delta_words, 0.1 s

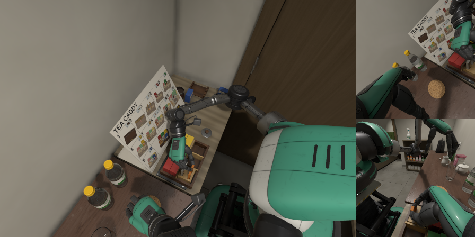R 83 730 269, 54 79 -28, -44 -2 -90, 2, tips 14 34 124, 16 60 126, 7 44 68, -10 41 60, -21 40 55. L -55 628 80, 0 100 0, 76 0 -65, 96, tips 15 12 123, 21 -106 124, 4 -106 125, -13 -107 122, -28 -104 102. Base. Camera 848, 3 82 57, 100 -4 0

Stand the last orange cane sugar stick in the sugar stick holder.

R right 0 tipaway 0 close 2t500501500i500498500m500500500r500500499l500500500 B500500500
